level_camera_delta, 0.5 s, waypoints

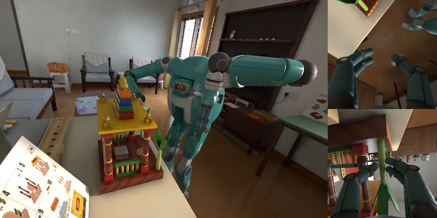R -73 434 760, 21 36 -91, 98 -3 21, 15, tips 0 -18 146, 12 14 147, -12 15 147. L 190 267 528, 0 100 0, 43 0 90, 40, tips 0 29 145, 12 -28 146, -12 -28 146. Base. Camera 539, 5 38 92, 99 -12 0

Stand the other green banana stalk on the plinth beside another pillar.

R500495585500500500512t500494500i500508500m500507500 L500499501500501500499t500500500i500499501m500500500 B500500500
